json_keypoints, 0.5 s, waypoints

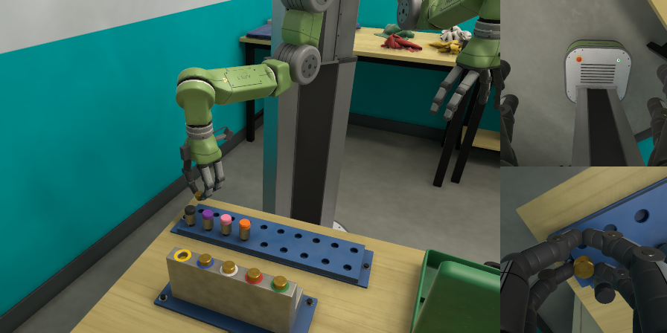R 164 -448 79, 0 1 -100, 94 34 0, 0, tips 18 -7 146, 18 6 146, -18 17 146, -18 -17 146. L 374 103 283, 0 0 -100, 0 -100 0, 126, tips 18 74 147, 18 -74 147, -18 -74 147, -18 74 147. Base. Camera 904 -635 595, -79 33 -51, 39 92 -1
{"right": {"points": [164.9, -448.9, 199.1, 155.0, -451.1, 79.1, 173.8, -444.2, 79.1], "thumb": [18.4, -7.3, 145.8], "index": [18.4, 5.9, 145.6], "middle": [-18.4, 17.3, 146.1], "ring": [-18.4, -17.2, 146.2]}, "left": {"points": [374.3, 102.7, 403.3, 374.1, 29.8, 283.2, 374.0, 175.9, 283.3], "thumb": [18.4, 74.0, 146.6], "index": [18.4, -74.1, 146.5], "middle": [-18.4, -74.1, 146.5], "ring": [-18.4, 74.1, 146.5]}, "base": [0.0, 0.0, 0.000]}

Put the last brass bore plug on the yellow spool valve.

{"right": {"points": [257.7, -486.8, 251.0, 247.7, -488.6, 131.0, 266.5, -481.7, 131.0], "thumb": [18.4, -5.5, 145.0], "index": [18.4, 2.9, 144.3], "middle": [-18.4, 12.3, 144.5], "ring": [-18.4, -11.6, 144.6]}, "left": {"points": [374.3, 102.9, 403.3, 374.0, 29.9, 283.3, 374.0, 176.0, 283.3]}, "base": [0.1, 0.0, 0.000]}
